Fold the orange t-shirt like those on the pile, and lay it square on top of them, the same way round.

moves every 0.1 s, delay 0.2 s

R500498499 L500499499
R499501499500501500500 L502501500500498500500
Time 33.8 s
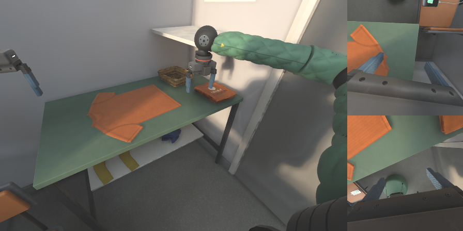C538 R532582405500600500594500535110e646544353 L382557345500600500406500465110e315521239 E479538

R499504498500503500496 L506503501500496500496
R498507498500505500500 L509506501500494500500
R498508498500506500500 L510508502500492500500
R498509498500506500500 L511509502500491500500
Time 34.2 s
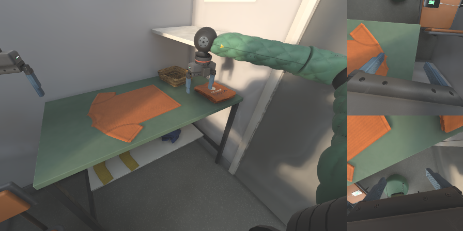C538 R532583405500600500595500532106e646544354 L383558346500600500408500461106e316521240 E479538

R497510498500507500494 L513509503500490500494
R496512498501508500500 L515510503501489500500
R496513498501508500497 L516511504501488500497
R496513499500509500500 L516512504500487500500e506498518
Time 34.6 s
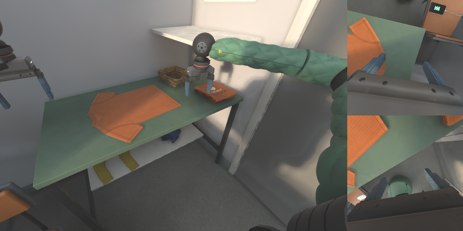C538 R531588405500600500597500522100e646545354 L389563347500600500415500448100e317521243 E479538

R496512499500510500496 L517513505500487500496e506498518
R495513499500510500500 L519515505500486500500e506500520
R495513499500510500496 L519516505500485499496e507500520
R494513499500511500500 L520516505500484499500e508501522
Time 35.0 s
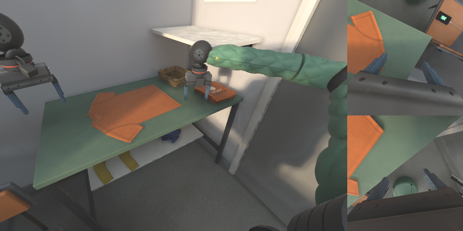C538 R529595404500600500600500508093e645547355 L396569350499600500427499432093e318520249 E479538

R494514499500512500495 L521516505501484500495
R494513500500512500500 L522517506501483500500
R494511500501512500496 L522517507500483500496
R494510500501512500500 L522517506500483500500
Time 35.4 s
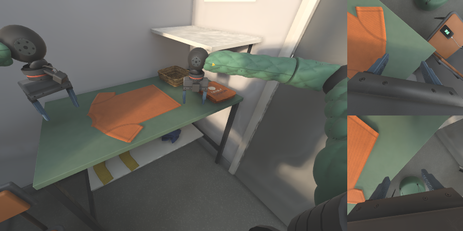C538 R526601405500600500600500491084e643549356 L405577352500600500445500416084e321519256 E479538

R494509500500512500496e492503507 L522517506501483500496
R493508500500513500500e492502507 L522518506501482500500
R493507501500512500495e490503508 L522518506500482499495
R492507503500512500500e488503509 L523518506500483499500
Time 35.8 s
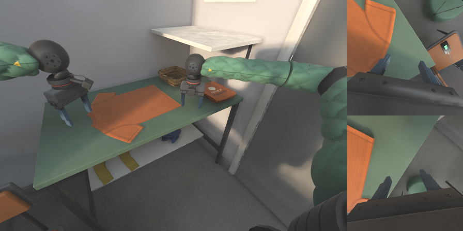C538 R524607405500600500596500472076e641552358 L415586356499600500470500405076e325520266 E479538

R491506506501512500496 L522516506501483500496e514502525
R491505507501512500500 L522517505500483500500e514502525
R491504508500512500496 L521516506500484500496e514503525
R491506509500512500500 L520517506500484500500e514506524
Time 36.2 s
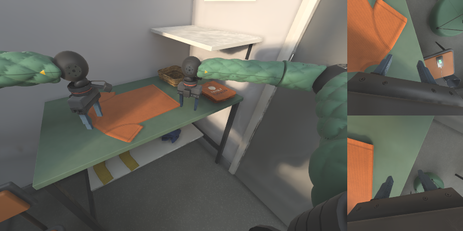C538 R520610407501600500589500455067e638551360 L425594359500600500497500400067e330520275 E479538

R490505510500511500497 L520516506501484500497
R490504510500511500500 L520515505501485500500
R491502510501510500496 L518513504500486499496
R491502510501510500500 L518513504500486499500
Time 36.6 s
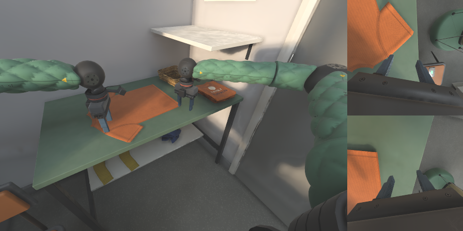C538 R516613412500600499580499440060e633552363 L434601362499600500521500402060e336520285 E479538

R491501510500509500500 L516513504501487500500
R491501510500508500500 L515512504501488500500
R492500509500508500496 L514511504500489500496
R493500509500507500500 L513509503500490500500e514504517
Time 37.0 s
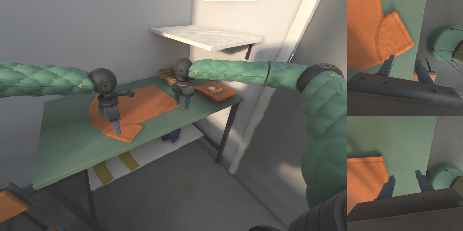C538 R512615417500600500570499429056e629552366 L442608364500600500541500409056e341522292 E479538

R493499508501506500500 L511508502500491500500
R494498506501506500500 L510507502500492500500
R495498506500505500500 L509506502501493500500
R496498504500503500500 L506503501501495500500
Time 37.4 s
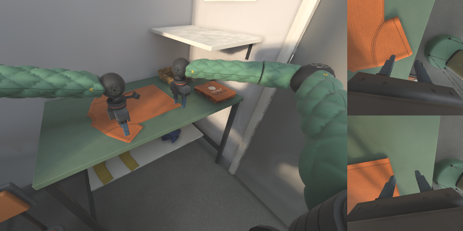C538 R509615421500600500562500422052e625553369 L448612366500600499554500416052e346523298 E479538

R498498501501502500497 L502501499500498500497
R499498499501501500497 L500499499500500499497
R500498498500500500497
L499498499500500500500
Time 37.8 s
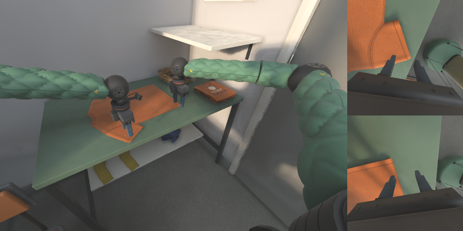C538 R508615423500600500558500419052e623553369 L450614367500600500559500419049e348524300 E479538

hold
hold
hold
R499498499
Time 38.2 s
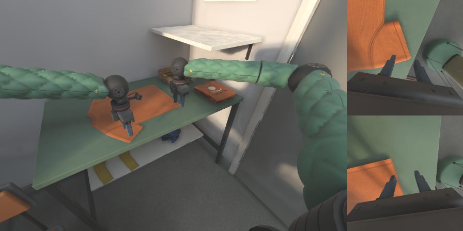C538 R509615423500600500558500419049e623553369 L450614367500600500559500419049e348524300 E479538

R499497498 L499498498
R499496498 L499497497
hold
hold
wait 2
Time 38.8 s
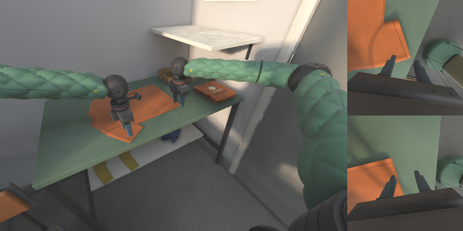C538 R508615423500600500559500419049e623553370 L450614366500600500559500419049e348524300 E479538

Re495514503 Le501505503
Re496522502
Re495524502
Re495521502
Re494521502
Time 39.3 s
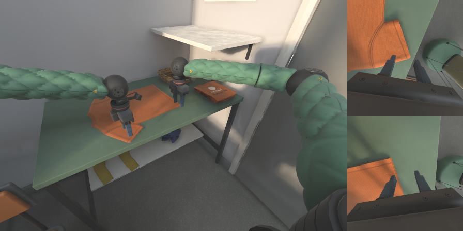C538 R508615423500600500559500419049e623557369 L450614366500600500559500419049e348524300 E479538

hold
hold
hold
hold
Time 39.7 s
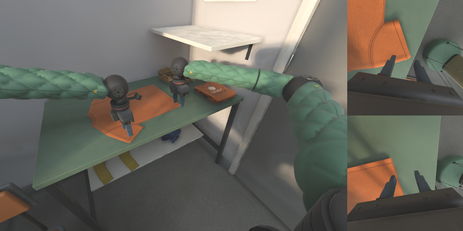C538 R508615422500600500559500419049e623564369 L450614366500600500559500419049e348524300 E479538

hold
R500498498 L500499498 B501500500
R501498496 L501499497 B502501500
R502499495 L502499496 B504501500
R503499494 L503498494 B506502500
R504498494 L504499493 B507502500
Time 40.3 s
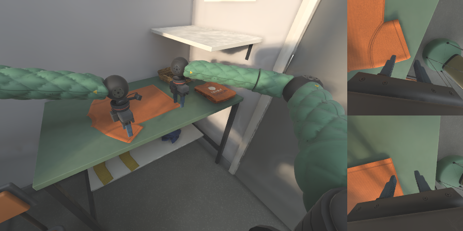C538 R509615422500600500559500419049e623564369 L450614366500600500559500419049e348524300 E479538

R505498492 L505499492 B508503500
R506498490 L506498491 B510503500
R507498490 L507498490 B511503500
R507498489 L508499489 B512504500
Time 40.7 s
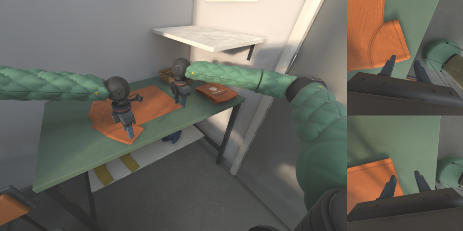C538 R510615420500600500559500419049e625564368 L452614363500600500559500419049e348524301 E479538

R508499488 L508499488 B513504500
R508498487 L507498487e505499504 B514504500
R509498487 L508499487 B514504500
R509498487 L510499486 B515505500
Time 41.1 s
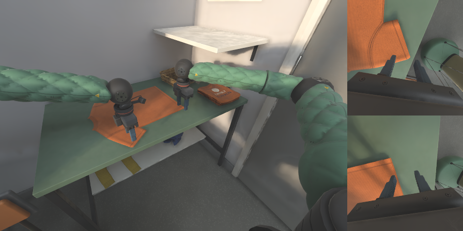C538 R514615415500600500558500419049e630564365 L455614359500600500559500419049e349524301 E479538

R509498486 L510499487 B515505500
R509498486 L509499486 B516505500
R509499486 L509499486 B515505500
R510499486 L510498486 B515505500
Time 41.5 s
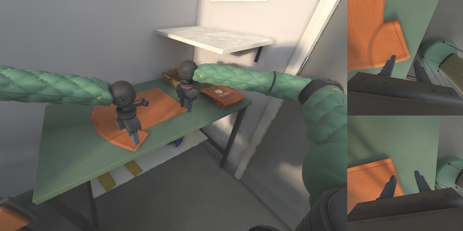C538 R518615410500600500559500419049e635564362 L459614354500600500559500419049e350522302 E479538

R509498486 L509499486 B515504500
R509498487 L509499487 B515504501
R508499488e507498495 L508499489 B514504500
R507498489 L507499488e506499505 B513504500
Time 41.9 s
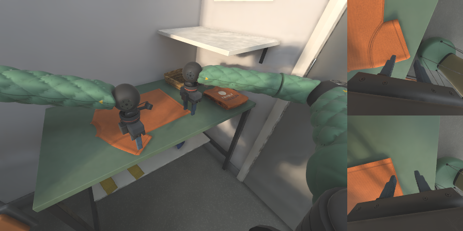C538 R522615404500600500559500419049e640564358 L464614348500600500559500419049e352522304 E479538

R507497489 L507498488 B512504500
R507498490 L507498490 B510503500
R506499491 L506499491 B509503500
R505498492 L505499492 B509503500
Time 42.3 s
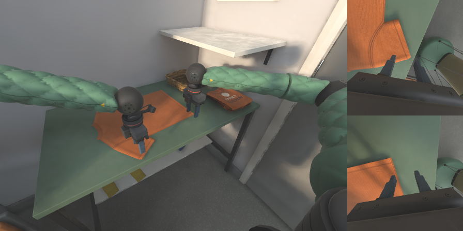C538 R526615400500600500559500419049e644562355 L467614343500600500559500419049e354520305 E479538

R503498494 L503499494 B507502500
R502499495 L502499495 B505501500
R502498496 L502499496 B504501500
L502498497
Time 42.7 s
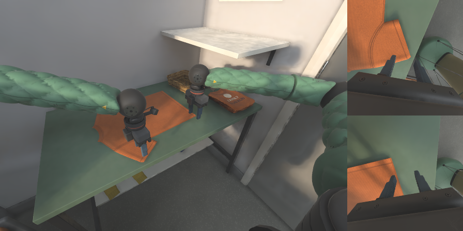C538 R528615397500600500559500419049e646562353 L470614341500600500559500419049e355520306 E479538

R500498498
hold
hold
R499499499 L499499499
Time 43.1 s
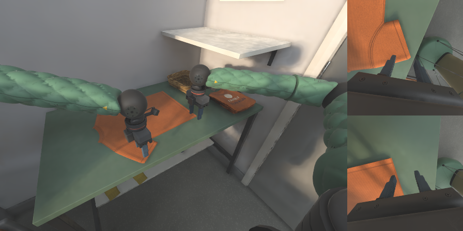C538 R529615396500600500559500419049e647562352 L470614340500600500559500419049e355520306 E479538

hold
hold
hold
R499499504 L500501499
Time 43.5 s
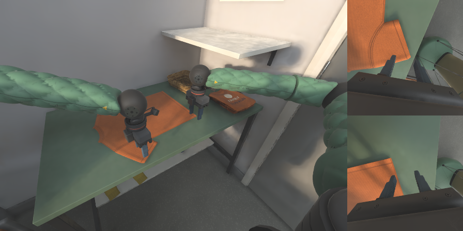C538 R529615396500600500559500419049e647562352 L470614340500600500559500419049e355520307 E479538

R497500509500500500497 L499503499
R496502512 L499504499
R496503515 L499505499500500500497
R497504515 L499507499
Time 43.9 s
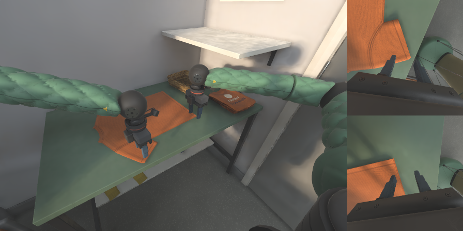C538 R528616399500600500559499419049e646563353 L470615340500600500559500419049e355521307 E479538

R497505515501500500496 L499508499
R497506513 L500507499
R498506512 L500507499500500500496
R499506509 L499508499
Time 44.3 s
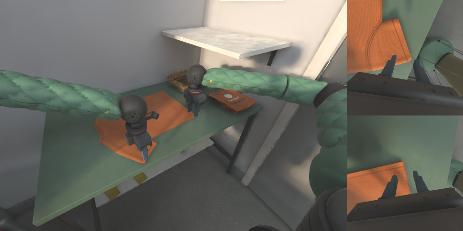C538 R527619406500600500559500419042e643564355 L470619340500600500559500419046e355523307 E479538

R500507506 L499508499
R500507503500500500500 L499507499
R500506502 L500506499
R500505502 L500505499
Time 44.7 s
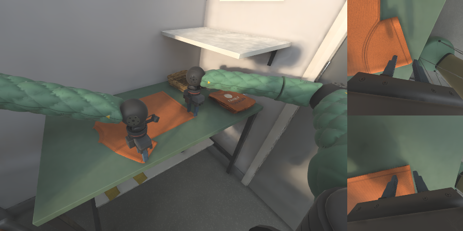C538 R527622410500600500559500419042e641565357 L470623340500600499559500419042e355526308 E479538

R500504501 L499503499501500500497
L499501499
hold
hold
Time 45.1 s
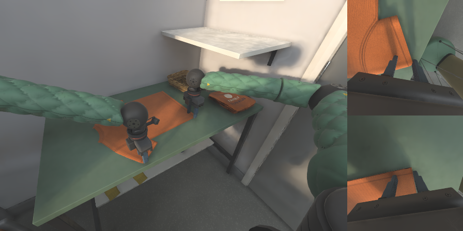C538 R527625411500600500559500419042e641567357 L470625340500600500559500419039e355527309 E479538

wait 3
R500500499 L500500499
R499501500 L500501499
R499501501 L499502499
R499501501 L499502500
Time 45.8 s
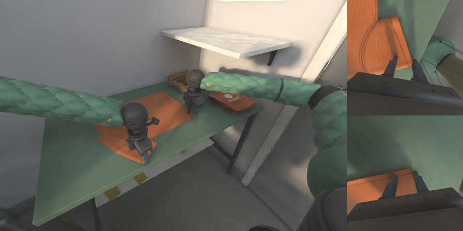C538 R527626411500600500559500419042e641567357 L470626340500600500559500419039e355528309 E479538

R499502500500500500497 L499502500
R499502500 L499503499
hold
R499502499500500500496
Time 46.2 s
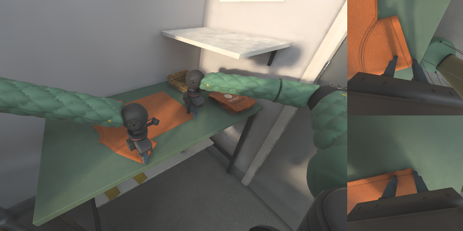C538 R527626412500600500559500419042e640567357 L470626341500600500559500419039e355528310 E479538

hold
hold
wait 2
R499501499499500499497 L498502500500500500497
R498500500499500499493 L498502501500500500492e500501501
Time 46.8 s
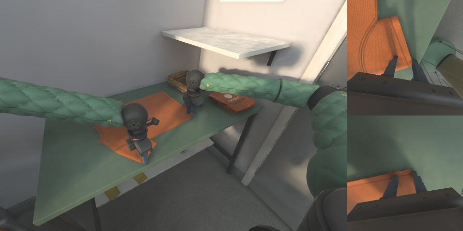C538 R527626412500600501559501419038e640567357 L470626341500600500559500419039e355529310 E479538

R498500500 L498501501
R499501500500500500496 L498501500500500500495
R499501501 L498502500
R499500500500500500495 L498501500500500500496
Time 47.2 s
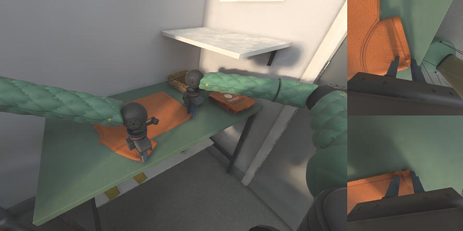C538 R526626413500600500559500419027e640567358 L469626341500600500559500419026e355528309 E479538

R498501500 L498501501
R498501501500500499496 L498502501500500500495
L498502500
R499501500499500500496 L498501500500500500496
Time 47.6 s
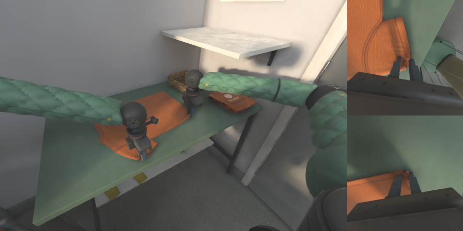C538 R525626413500600500559500419018e639567358 L469626342500600500559500419017e355528309 E479538

R499501501 L497501501
R499501501500500500493 L497502501500500500493
R498501501500500500493 L497502501500500500493
R498501501 L498501501
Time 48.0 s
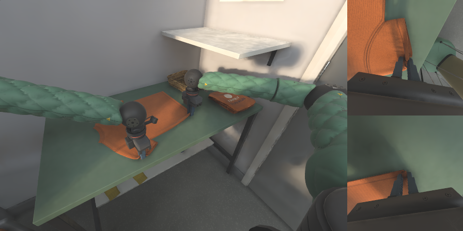C538 R525626414500600500559500419006e638568359 L468626343500600500559500419005e355528309 E479538

hold
L498502500
hold
hold
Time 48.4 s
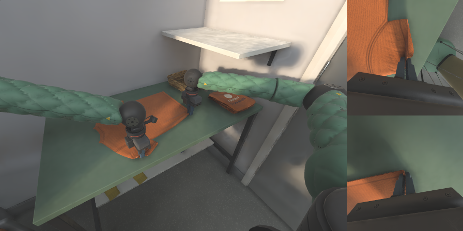C538 R525626415500600500559500419005e638568359 L468626344500600500559500419005e354528309 E479538

hold
R499498499500500499500 L498496500
R499496500499500499500 L497491501499500499500
R499495500499500499500e494496505 L497488502498500499500
R499494499499500499500e494496505 L497486502498500499500
R499493499499500499500e491501506 L497485502498500498500
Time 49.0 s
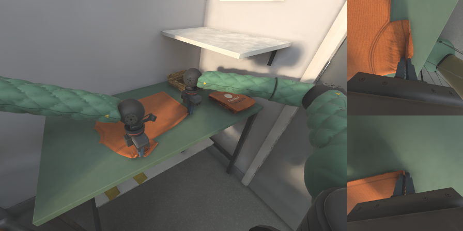C538 R524626415501600499559498419005e637567359 L467624344501600498559498419005e354528307 E479538

R498493500498500499500e491503506 L497485502497500498500
R498494501498500498500e490501507 L496484504497500498500
R499494501498500498500e490501507 L495484505497500498500
R498493501e492499506 L494484506497500498500
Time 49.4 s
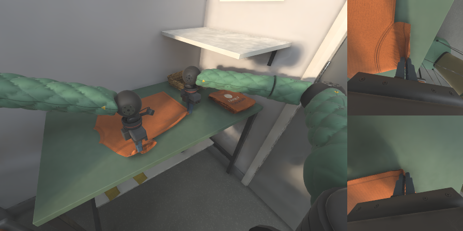C538 R524624415503600496559495419005e636566361 L466618346504600494559493419005e352526305 E479538

R498493501498500499500e490499507 L495484506497500498500
R498493501498500498500e490500507 L494483507497500497500
R497493502498500498500e488501508 L493483508497500497500
R497493503498500498500 L492483509497500498500
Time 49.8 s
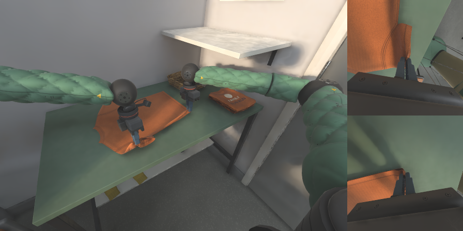C538 R523621416505600493558492419005e634565362 L464611349507599490558488420005e350525302 E479538

R497493503498500498500 L491483511497500498500
R497493503498500498500 L490483511497500497500
R497493503498500498500 L490484512496500497500
R496493503497500498500 L489485513496500497500
